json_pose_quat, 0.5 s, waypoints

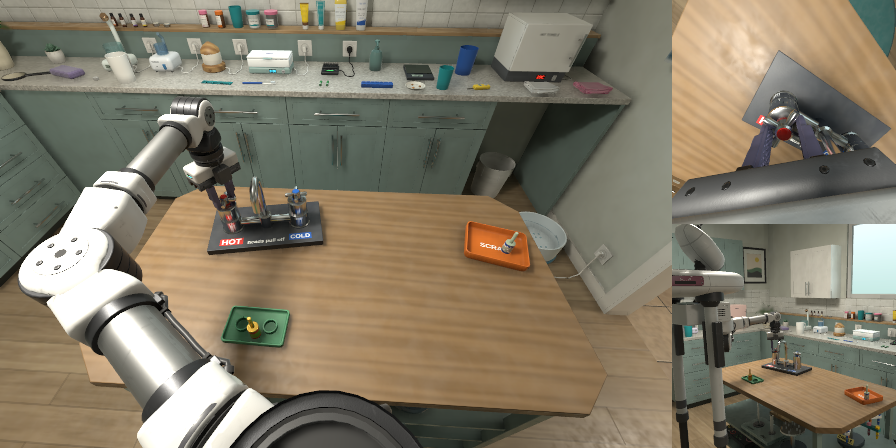R 834 230 969, 0 0 -100, 73 -68 1, 33. Base. Head -4 46. Camera 250 -6 1460, 70 -5 -72, -8 -100 0
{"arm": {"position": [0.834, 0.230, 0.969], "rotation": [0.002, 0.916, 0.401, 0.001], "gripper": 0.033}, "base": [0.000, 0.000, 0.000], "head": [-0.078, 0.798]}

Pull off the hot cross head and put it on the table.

{"arm": {"position": [0.834, 0.232, 0.998], "gripper": 0.024}}
